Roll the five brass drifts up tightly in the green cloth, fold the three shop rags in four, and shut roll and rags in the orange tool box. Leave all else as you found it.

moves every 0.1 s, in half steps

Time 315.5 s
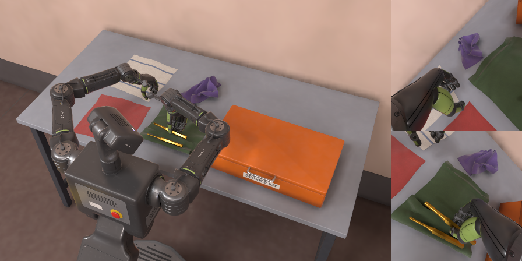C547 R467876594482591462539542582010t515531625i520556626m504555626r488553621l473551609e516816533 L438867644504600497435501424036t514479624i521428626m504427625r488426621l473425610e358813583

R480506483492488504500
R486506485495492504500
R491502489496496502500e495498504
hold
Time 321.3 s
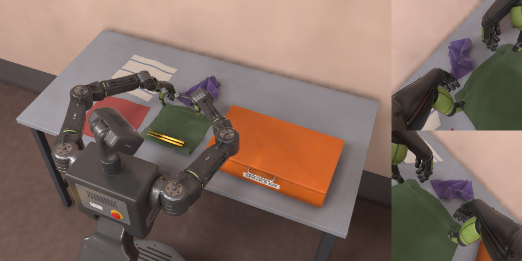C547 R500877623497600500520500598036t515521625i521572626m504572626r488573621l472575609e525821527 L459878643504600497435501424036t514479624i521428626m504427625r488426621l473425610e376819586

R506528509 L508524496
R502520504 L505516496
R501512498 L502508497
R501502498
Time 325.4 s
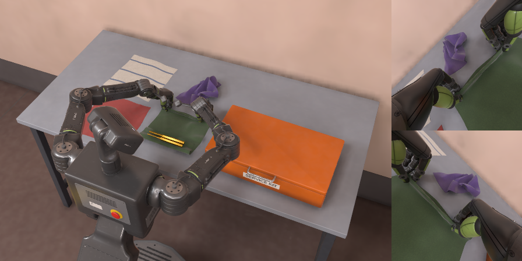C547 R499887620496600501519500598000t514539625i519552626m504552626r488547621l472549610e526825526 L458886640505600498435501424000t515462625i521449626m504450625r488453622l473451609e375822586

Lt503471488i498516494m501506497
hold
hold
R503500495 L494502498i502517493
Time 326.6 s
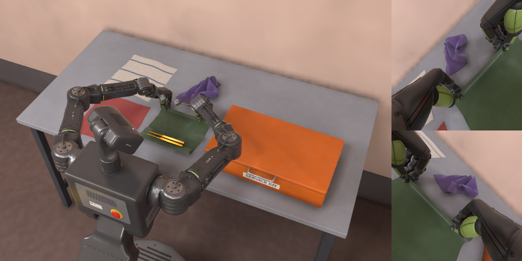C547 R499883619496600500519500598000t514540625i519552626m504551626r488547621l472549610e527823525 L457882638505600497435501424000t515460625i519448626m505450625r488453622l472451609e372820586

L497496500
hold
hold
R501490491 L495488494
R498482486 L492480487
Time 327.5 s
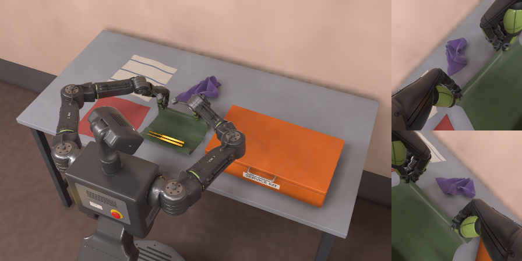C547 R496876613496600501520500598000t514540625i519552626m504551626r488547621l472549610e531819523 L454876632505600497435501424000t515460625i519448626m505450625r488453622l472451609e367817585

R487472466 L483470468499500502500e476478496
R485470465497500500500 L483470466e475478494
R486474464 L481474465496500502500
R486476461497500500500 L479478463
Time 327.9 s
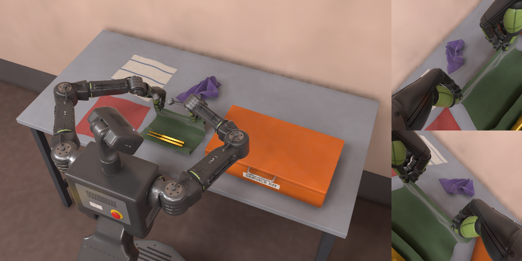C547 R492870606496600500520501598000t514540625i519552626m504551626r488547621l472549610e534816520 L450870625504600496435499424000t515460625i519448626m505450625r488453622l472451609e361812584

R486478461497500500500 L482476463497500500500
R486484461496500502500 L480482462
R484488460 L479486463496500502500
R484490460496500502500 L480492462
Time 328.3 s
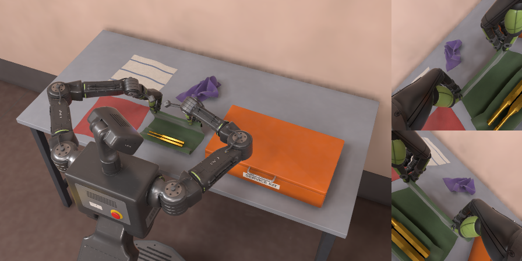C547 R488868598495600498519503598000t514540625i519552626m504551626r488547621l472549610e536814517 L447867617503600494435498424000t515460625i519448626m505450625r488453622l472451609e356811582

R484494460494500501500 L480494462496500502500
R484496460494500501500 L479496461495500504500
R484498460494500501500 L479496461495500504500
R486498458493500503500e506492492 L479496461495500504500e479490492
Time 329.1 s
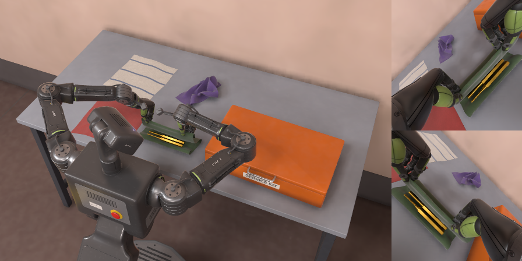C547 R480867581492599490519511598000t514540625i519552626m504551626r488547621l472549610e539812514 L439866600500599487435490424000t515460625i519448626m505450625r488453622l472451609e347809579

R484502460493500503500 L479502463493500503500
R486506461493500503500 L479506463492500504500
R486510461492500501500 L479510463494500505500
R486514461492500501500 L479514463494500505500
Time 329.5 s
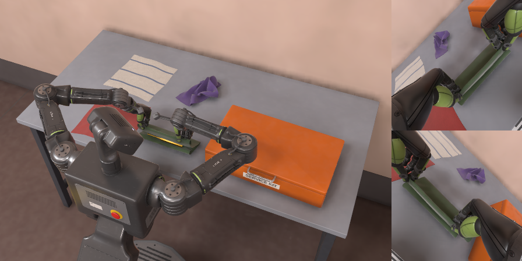C547 R476869573490598485519516597000t514540625i519552626m504551626r488547621l472549610e540812513 L435868592498598482436485425000t515460625i519448626m505450625r488453622l472451609e344809578

R486518461492500501500 L479518463492500504500
R488522462492500504500 L481520465493500503500
R488522462492500504500e502506497 L481520465493500503500e487500494
R489520463492500501500 L483520466492500504500e491502496
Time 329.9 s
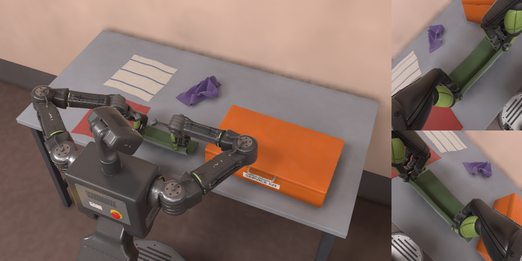C547 R473873565487597480518522596000t514540625i519552626m504551626r488547621l472549610e541814512 L431873584496597477436480426000t515460625i519448626m505450625r488453622l472451609e341811576

R490522466492500501500 L484520467494500505500e494506498
R490526466493500503500 L485524470494500505500
R492524470493500503500 L487522474493500503500
R494520474494500501500 L487520476493500503500
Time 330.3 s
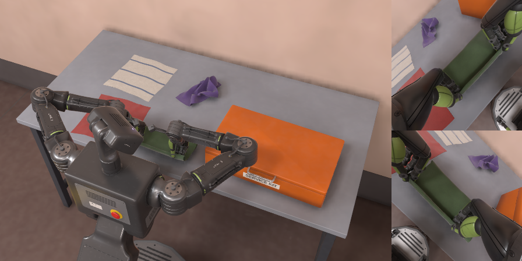C547 R470878559486596476518527595000t514540625i519552626m504551626r488547621l472549610e541817512 L429878578494596472436475427000t515460625i519448626m505450625r488453622l472451609e340812576

R495516479494500501500 L490516483
R496512485 L491512489
R501506491 L495506494499500502500
R503502495
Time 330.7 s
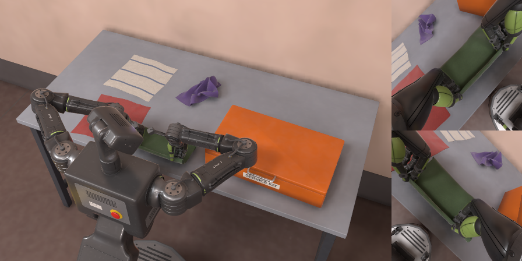C547 R469880557485595474518529594000t514540625i519552626m504551626r488547621l472549610e541818513 L428880576494595470437473427000t515460625i520448626m505450625r488453622l472451609e339814576

hold
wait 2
R502500497 L497500498
R501502496 L495502497
R499506494 L492504497
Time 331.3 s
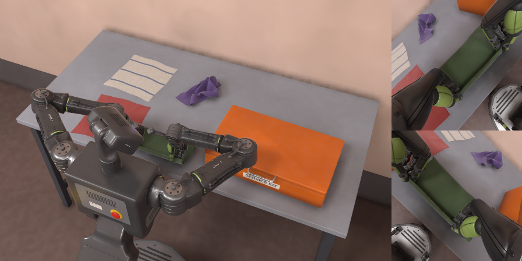C547 R469881557485595474518529594000t514540625i519552626m504551626r488547621l472549610e541818513 L427880576493595470437473427000t515460625i520448626m505450625r488453622l472451609e339814576

R499506494 L492504497
R497508493 L491506496
R497508493 L491506496
R497508493 L492506497
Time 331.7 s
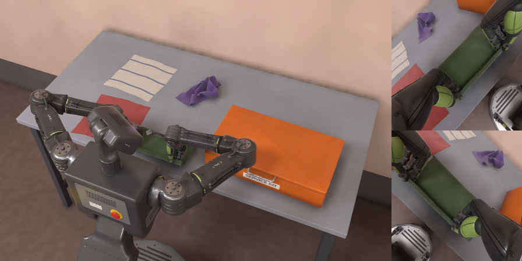C547 R468882556485595474518529594000t514540625i519552626m504551626r488547621l472549610e540820513 L426882575493595470437473427000t515460625i520448626m505450625r488453622l472451609e338815575

R499506494 L493506495
R499506494 L492506494
R498506496 L492504497
R498504496 L494502498
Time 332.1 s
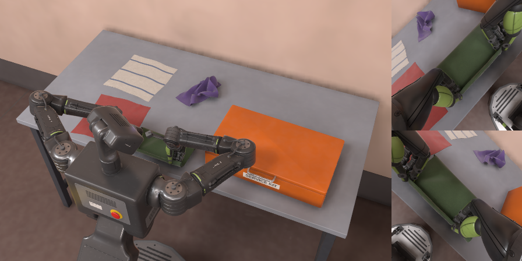C547 R467884556485595474518529594000t514540625i519552626m504551626r488547621l472549610e539820514 L425883574493595470437473427000t515460625i520448626m505450625r488453622l472451609e338815575

R501502496 L494502498
hold
hold
hold
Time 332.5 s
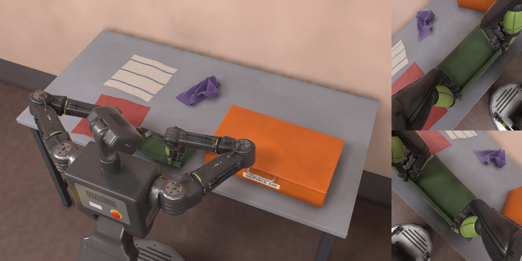C547 R467884555485595474518529594000t514540625i519552626m504551626r488547621l472549610e539821514 L425883574493595470437473427000t515460625i520448626m505450625r488453622l472451609e337816575

hold
hold
Rt504524490i500485494m500495497r499503501l499502500 Lt503477490i500514494m500504497r500497500l499497500
Rt502507496i501499499m500505499r499512501l497510501 Lt501493496i501501498m499494499r499489501l498491501
Rt501490499i502513500m500516500r500517501l499518500 Lt500511499i501491499m499487500r500484501l499480501
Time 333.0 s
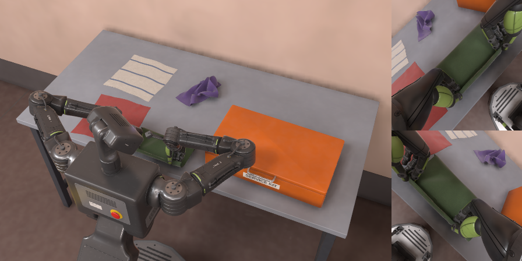C547 R467884555485595474518529594000t514540624i520554626m504554625r487554622l471555610e539821514 L425883574493595470437473427000t515459624i520445626m504446624r487447622l471445610e337816575

Rt501484500i502516500m500516500r500518500l501520500 Lt500517500i501485499m500487500r500481501l501481500
Rt500481500i501519499m500513500r501511499l502512499 Lt500520501i500484499m500486501r501489499
Rt500490500i500508499r500507499l501506499 Lt500510501i500490500r500493499l501494499
Rt500497500i500501499m500502500 Lt500503500i500497500m500496500r500497499
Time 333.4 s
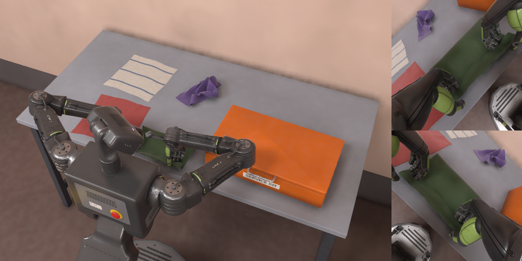C547 R467884555485595474518529594032t515523624i521571625m504570625r488569621l472571609e539821514 L425883574493595470437473427032t515477624i521430625m504431625r488432622l472429609e337816574

Rl500501500 Lt500499500
R500498497499500502500 L502498497499500502500
R498498496496500502500t500501500 L501496496496500502500
R497498493496500502500 L497496493496500502500
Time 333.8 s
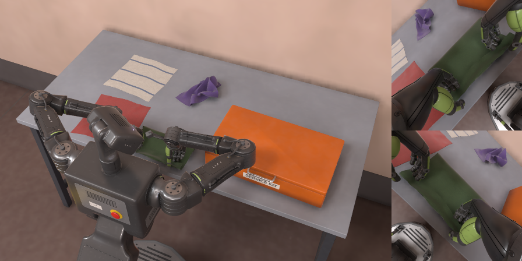C547 R467884555485595472518530594031t515524624i521569625m504570625r487570621l472572609e539821514 L425883574492595469437471428030t515476624i521430625m504431625r488430621l472428609e338815575

R497496490496500502500 L497496490496500502500
R496496488493500503500 L495496487495500504500
R496496485493500503500 L496496485493500503500
R494496484496500502500 L494496484494500501500
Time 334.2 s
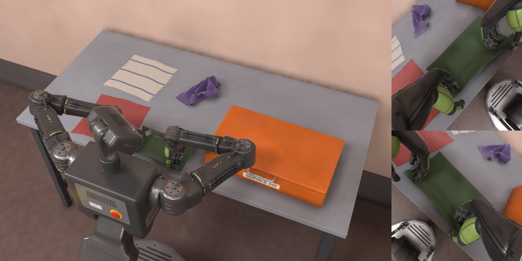C547 R466883553483593468517535592030t515524624i521569625m504570625r487570621l472572609e540821514 L423883571490593465438467429030t515476624i521430625m504431625r488430621l472428609e337815575

R494498484496500502500 L494496484496500502500
R494498484493500503500 L494496484495500504500
R494496484493500503500 L496496485493500503500
R496496485496500502500 L495496487494500501500
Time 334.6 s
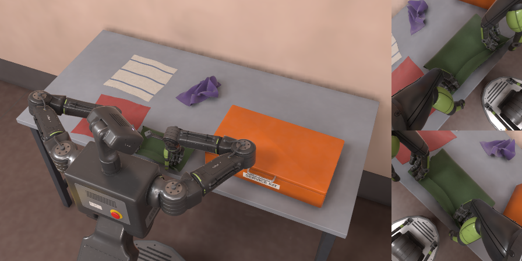C547 R464883549481591464516539591030t515524624i521569625m504570625r487570621l472572609e540821514 L422882568489591461438463431030t515476624i521430625m504431625r488430621l472428609e337815574

R495496487496500502500 L495496487496500502500
R495498489493500503500 L496496488495500504500
R497498490493500503500 L499496492493500503500
R499498494496500502500 L499498494
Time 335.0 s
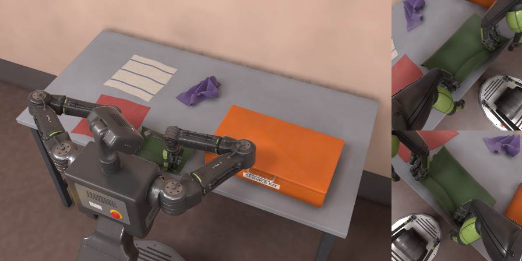C547 R464883547480590461516543589030t515524624i521569625m504570625r487570621l472572609e540821514 L421882566487590457439459432030t515476624i521430625m504431625r488430621l472428609e337815574

hold
Rm500499500
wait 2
R501488496t500496500i500504500m500504499r500504500l500504500 L500488497t500504500i500496500m500496500r500496500l500496500
R501476496t500484500i500516500m500518499r500514501l500516500 L500476497t500516500i500485500m500484500r500486500l500484500
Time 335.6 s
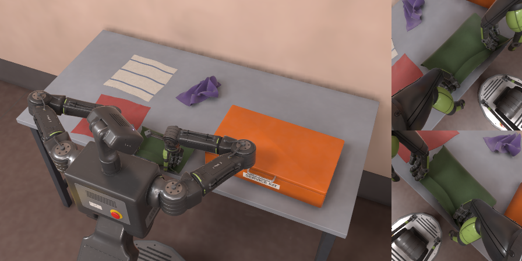C547 R464882547479589460516543589031t515524624i521570625m504570625r487571621l472572609e540821513 L421881566487589457439459432032t515476624i521430625m504430625r488429621l472427609e336815574

R501466498504500498500t500480500i500520500m500521500r500516501l500520499 L501466498503500500500t500520500i500480500m500481500r500485501l501483500e497480498
R504460501507500497500t500484500r500515500e503472500 L502462501507500497500m500484500r500485500
R510460510511500495500r500509499e502468497 L506462509511500495500r500491500
R516462519515500493500 L511462520515500493500l500497499
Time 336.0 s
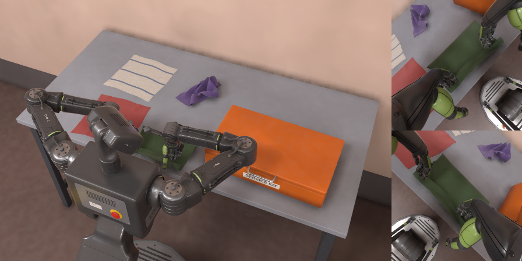C547 R465874548481592465517538591070t515504624i521589625m504590625r487589622l472592608e540815513 L422874567489592461438463430070t515496624i521410625m504410625r487412622l473410609e335811573

R523468526517500493500 L515466530517500493500
R530472531517500493500 L517472534517500493500r500499500
R530480534516502494500 L519482535516498494500
R526488533516502494500 L517490534516496494500
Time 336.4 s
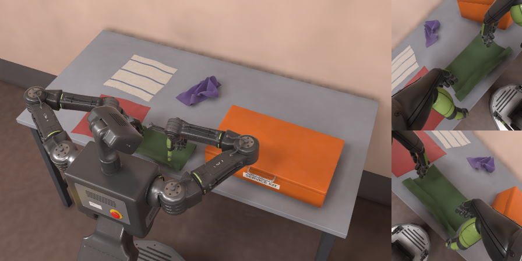C547 R470869556486596476519526595072t515503624i521590625m504590625r487591621l472592608e542812511 L425869575494596473437476426072t515497624i521410625m504410625r487410622l473408608e336809573

R526496533516504494500 L517494534516492494500
R526500536515506493500 L518498537515488493500
R528500537515508493500 L520500538515488493500
R526502536515506493500 L520502538516488494500
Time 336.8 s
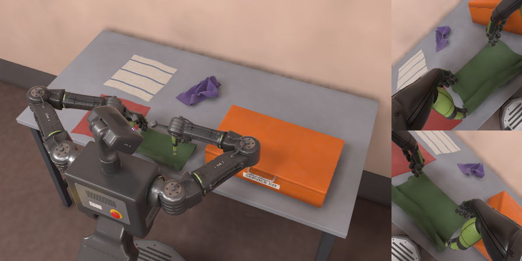C547 R476869563490598486523516596072t515503624i521590625m504590625r487591621l472592608e543813510 L429868583500598482441485420072t515497624i521410625m504410625r487409622l473408608e338810575

R526502536516506494500e503498495 L520502538516486494500
R525504534516508494500e501502498 L518504537515488493500e519502508
R521504529513506495500 L516506533513490495500
R516508523511504495500 L515508530511492495500
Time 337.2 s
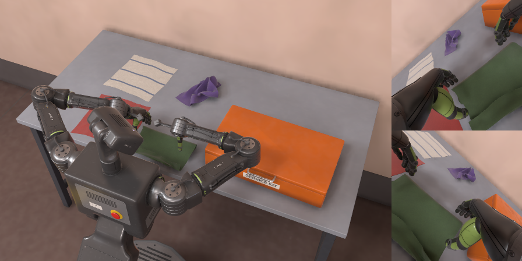C547 R482870572494600499528503596072t515503624i521590625m504590625r487591621l472592608e543813509 L434869593505600495449498414072t515497624i521410625m504410625r487409622l473408608e342810577

R512518518 L511518522506494499500
R508522513503502500500 L508522516
R507520507 L506522509
R505516503 L505516506
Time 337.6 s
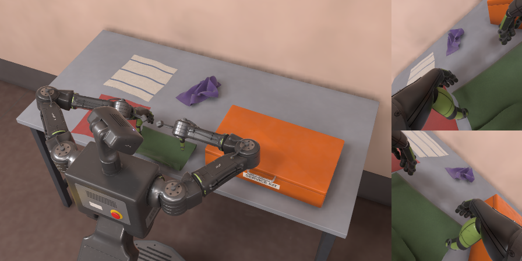C547 R484875576495600501530500595072t515503624i521590625m504590625r487591621l472592608e543817510 L436874597506600497451500413072t515497624i521410625m504410625r487409622l473408608e345813578

R502508501
hold
hold
hold
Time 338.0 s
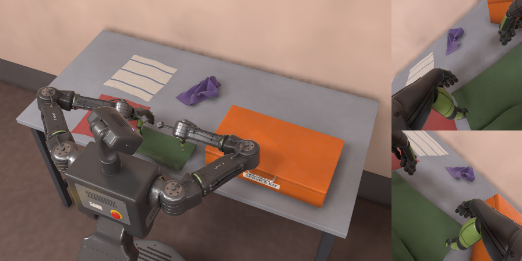C547 R484876576495600501530500595072t515503624i521590625m504590625r487591621l472592608e543817510 L436875598506600497451500413072t515497624i521410625m504410625r487409622l473408608e345814579

R500502497t500498500i500502500m500501500r500502500l500501499 L500502497t500503500i500497500m500497500r500497500l500497499
R500508497 L501508498
R501514498m500501500 L501514498
R501518498l500499501 L501518498
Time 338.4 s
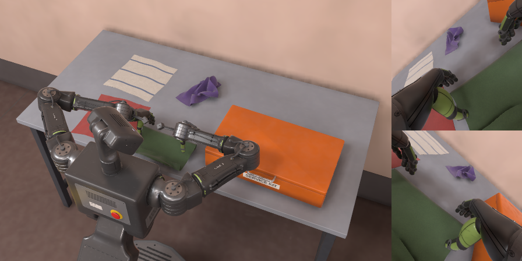C547 R484878576495600501530500595075t515502624i521592625m504591625r487592621l472593607e543819510 L436878598506600497451500413077t515499624i521407625m504407625r487407622l473405607e345815579

R500520497 L500520497
R500520497 L500520497
R500522497l500501500 L501520498
R501520498e499504502 L501520498
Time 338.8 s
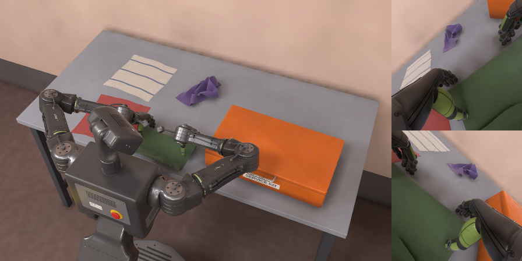C547 R484884576495600501530500595075t515502624i521592625m504591625r487592621l473592608e542822510 L436883598506600497451500413077t515499624i521407625m504407625r487407622l472405607e346817579

R501516498e499502502 L501516498
R501514498 L501514498
R500512497 L501512498
R500506497 L501506498
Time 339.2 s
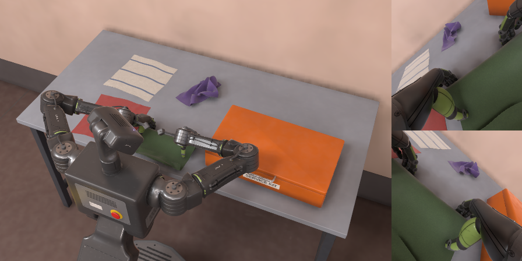C547 R484887576495600501530500595075t515502624i521592625m504591625r487592621l473592608e542823510 L436886598506600497451500413077t515499624i521407625m504407625r487407622l472405607e347819579

L500502497
R501500498
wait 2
Rt500505500i500494500m500495500r500494500l500495501 Lt500495500i500506500m500505500r500504500l500504502
hold
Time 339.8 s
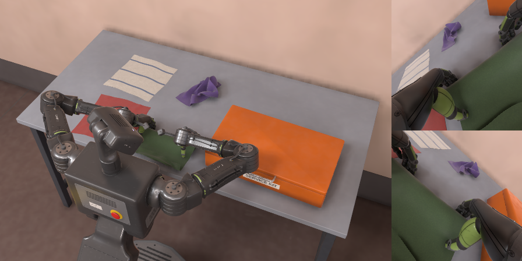C547 R484887576495600502530500595074t515502624i521590625m504591625r487591621l473591609e542823510 L436886598506600498451501413076t515499624i521408625m504407625r487407622l472406607e347820579

Rt500505500i500494500m500495500l500495501 Lt500495500i500506500r500504500
Rt500505500i500494500m500495500r500495500l499500499 Lt500495500i500506500m500505500r500504500l500507501
Rt500505500i500494500m500495500r500495500l499502499 Lt500495500i500506500m500505500r500504500
Rt500505500i500495500m500495500r500495500l499503498 Lt500495500i500506500m500505500r500504500l500506500
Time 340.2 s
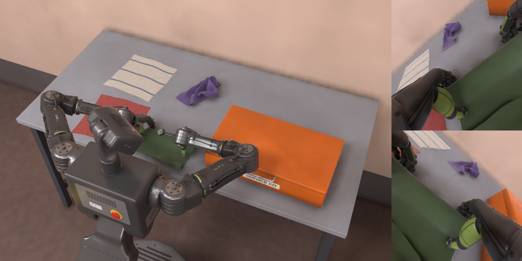C547 R484887576495600502530500595060t515508624i521582625m504585625r487584621l474583611e542823510 L436886598506600498451501413064t515493624i521417625m504413625r487413622l473414609e347820579

Rt500505500i500495500m500495500r500495500l499503498 Lt500495500i500505500m500505501r500505500l500504500
Rt500505500i500495500m500495500r500495500l499503498 Lt500495500i500505500m500505501r500505500l500505500
Rt500505500i500495500m500495500r500495500l499508498 Lt500495500i500505500m500505500r500505500l500505500
Rt500505500i500495500m500495500r500495500 Lt500495500i500505500m500505500r500505500l500505500
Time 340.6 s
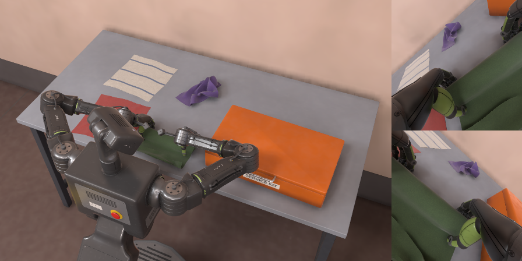C547 R485887576495600501530500595050t515512624i521576625m504579625r487578621l474584611e542823510 L436886598506600498451501413053t515488624i521423625m504417625r487419622l473420609e347819579

Rt500505500i500495500m500496500r500495500 Lt500495500i500505500m500505500r500505500l500505500
Rt500505500i500495500m500496500r500495500 Li500505500m500505500r500505500l500505500
Rt500505500i500495500m500496500r500495500 Lt500495500i500505500m500505500r500505500l500505500
Rt501499500i500495500m500496500r500495500 Lt500495500i500505500m500505500r500506500l500505500
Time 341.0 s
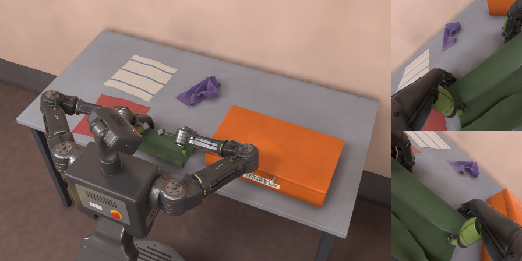C547 R485887576495600501530500595041t514516624i521572625m504574625r487572621l473590609e542823510 L436886598506600498451501413045t515485624i521427625m504423625r488425622l472426609e347819579

Ri500495500m500496500r500495500 Li500505500m500504500r500506500l500505500
Ri500494500m500496500r500495500 Lt500495500i500506500m500504500r500506500l500505500
Rt500499500i500494500m500496500r500495500 Lt500495500i500506500m500504500r500506500l500505500
Ri500494499m500496500r500495500 Lt500494500i500507500m500504501r500506500l500505500
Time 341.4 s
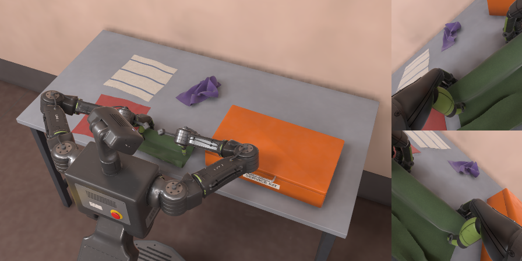C547 R485887576495600501530500595038t515515624i521567626m504569625r488565621l473590609e542823510 L436886598506600497451501413039t514483625i521431626m504428625r488432622l472433609e347819579

Ri500493499m500496500r500495500 Li500508499m500504500r500506500l500505500
Ri500493499m500496500r500495500 Lt501493500i500509499m500505500r500506500l500505500
Rm500496500r500495500 Lt501497500i500503499m500505500r500506500l500505500
Ri500495500m500496500r500495500 Lm500505500r500506500l500505500
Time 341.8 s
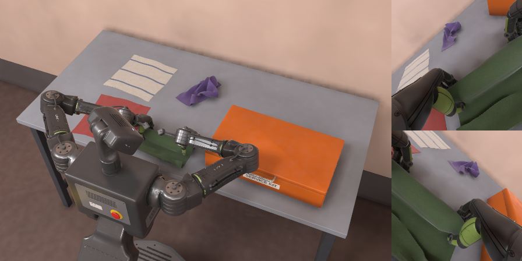C547 R485887576495600501530500595033t515515624i521562626m504564625r488559622l472590609e542823510 L436886598506600497451500413033t514482625i521434626m504434625r487439622l472439609e347819579

Ri500495500m500496500r500495500 Lm500505500r500506499l500505500
Ri500494500m500496500r500495500 Lm500505500r500506499l500505500
Ri500493499m500496500r500495500 Lm500505500r500506500l500505500
Ri500492499m500496500r500495500 Lm500505500r500505500l500506500
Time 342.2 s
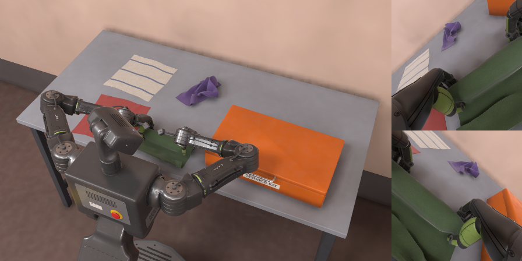C547 R485887576495600502530500595030t515514624i521559626m504559625r488553622l472590609e542823510 L436886598506600497451500413031t514482625i521433626m504439625r487447622l472445609e347819579

Ri500492499m500496500r500495500 Lm500505500r500505500l501506500
Ri500495499m500495500r500495500 Lm500505500r500505500
Ri500498499m500495500 Lm500505500
Rm500495500 Lm500505499
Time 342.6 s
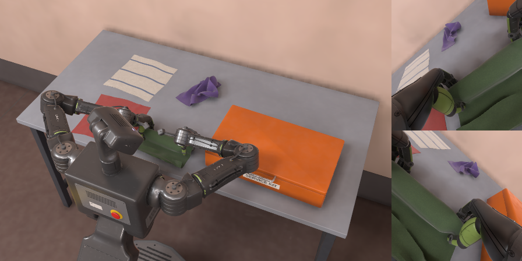C547 R485887576495600502530500595025t515514624i521555626m504554625r488548622l472590609e542823510 L436886598506600497451501413028t515482625i521433626m504445626r487452622l473451609e347819579

Rm500495500 Lm500505499
Rm500495500 Lm500505500
Rt500511499i499495498m500499499 Lm500505500
Rt502526495i499486495m500496497l500499500 Lm500505500
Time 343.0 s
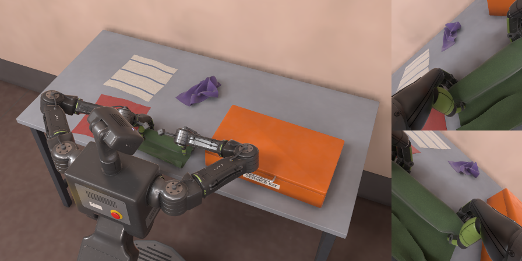C547 R485887576495600502530500595021t515516624i521555626m504548625r488547622l472590609e542823510 L436886598506600497451501413026t515482625i521433626m504449626r487453622l473451609e347819579

Rt503539488i498479491m501493495 Lt501478496i499510498m500503498r500495500l500495500
Rt503538485i498478490m501490495l500498501 Lt503463489i499518494m501506495
Rt502530487i498481491m501490496l500497501 Lt505452481i499525491m501510493r500496500
Rt502529487 Lm501510495r500500499l499500500
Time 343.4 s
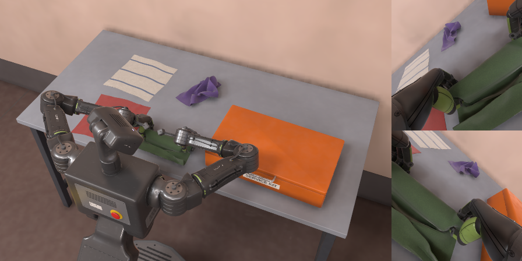C547 R484887576495600502530500595000t517532622i521549625m504546623r488547622l472588610e542823510 L436886598506600497451501413011t515469623i521435626m505451624r487449622l473447609e347820579

Rt502531487i497478490m501491496l500499500 Lt505465484r500501500
Rt502532486i498477488 Lt504465484i499524491m499511495r500502500l500502500
hold
Rt502533485l500499500 Lt504464483i498524491m498512494r500502500l500502500
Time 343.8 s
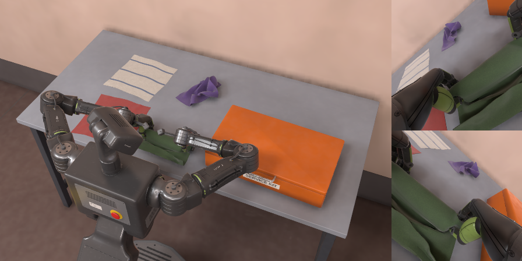C547 R484887576495600502530500595000t518533623i521549625m504544624r488547622l472587610e542823510 L436886598506600497451501413009t516468623i523436626m506451625r487450622l472448609e347819579

Lt504464483i497525491m499513494r500502500l500502500
Lt504463483
Li497526490r500502500l500502500
Lt504462482
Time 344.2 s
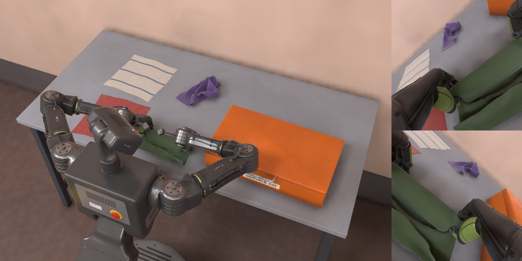C547 R484886576495600502530500595000t518533623i521550625m504544624r488547622l472585610e542823510 L436886598506600498451501413008t517468624i524437626m504452625r487452622l472450609e347819579

Li496526490
Lt503461481
Li489522491
hold
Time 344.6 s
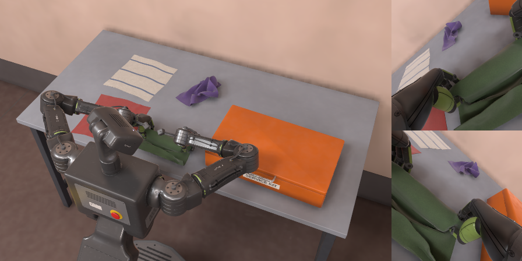C547 R484887576495600501530500595000t518533623i521549625m504544624r488547622l472585610e542823510 L436886598506600497452500412007t518469624i531440626m505453625r487453622l472451609e347819579

Li492524490
hold
L501502498
hold
